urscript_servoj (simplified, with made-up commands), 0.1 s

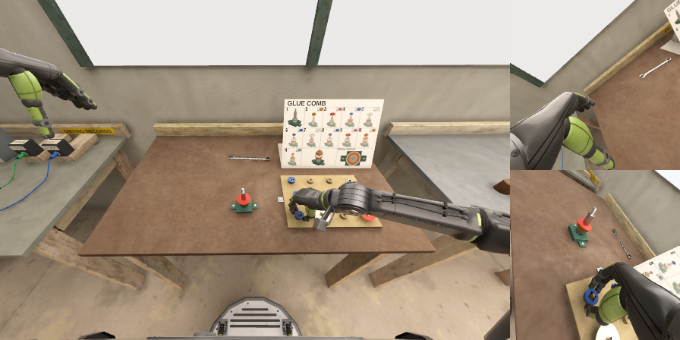R joints 67 61 -91 123 49 -45 32, 409 -156 23, 2 0 -100, 74 67 1, 27, tips 15 25 124, 24 66 126, 6 66 125, -10 40 65, -21 39 58. L joints 106 75 -63 103 86 -98 27, 433 392 381, 0 0 -100, -100 0 0, 96, tips 15 12 123, 21 -106 124, 4 -106 125, -13 -107 122, -28 -104 102. Torso joints 453. Base. Head 0 46. Camera 103 1 561, 70 0 -72, 0 -100 0
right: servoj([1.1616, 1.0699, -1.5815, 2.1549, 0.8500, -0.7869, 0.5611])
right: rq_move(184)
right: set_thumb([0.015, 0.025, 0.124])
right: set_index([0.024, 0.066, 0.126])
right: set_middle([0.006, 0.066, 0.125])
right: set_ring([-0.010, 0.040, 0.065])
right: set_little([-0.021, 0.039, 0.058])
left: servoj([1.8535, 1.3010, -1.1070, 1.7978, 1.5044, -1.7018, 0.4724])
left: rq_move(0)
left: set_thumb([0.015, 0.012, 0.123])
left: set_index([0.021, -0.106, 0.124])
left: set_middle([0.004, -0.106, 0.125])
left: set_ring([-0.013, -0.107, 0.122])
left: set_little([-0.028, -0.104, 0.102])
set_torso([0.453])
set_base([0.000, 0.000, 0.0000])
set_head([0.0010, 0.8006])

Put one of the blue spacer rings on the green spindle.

right: servoj([1.1838, 1.0765, -1.5704, 2.1722, 0.8802, -0.8087, 0.5548])
right: rq_move(224)
right: set_thumb([0.016, 0.032, 0.123])
right: set_index([0.023, 0.062, 0.125])
right: set_middle([0.006, 0.062, 0.124])
right: set_ring([-0.010, 0.040, 0.062])
right: set_little([-0.020, 0.039, 0.055])
